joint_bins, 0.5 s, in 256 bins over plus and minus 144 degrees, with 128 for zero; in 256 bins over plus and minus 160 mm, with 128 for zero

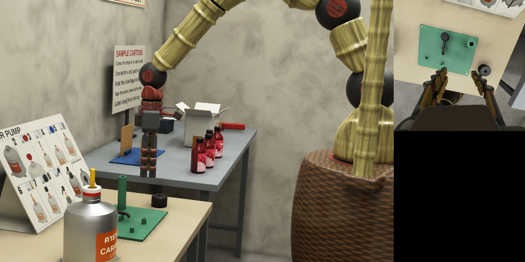R joints -18 28 30 83 1 39 -20, 609 194 896, -1 1 -100, 61 -79 -1, 66. Torso joints 255. Camera -393 1386 1297, 56 -81 -18, -81 -58 6

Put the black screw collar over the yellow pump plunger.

136 134 129 124 129 125 110 128 128
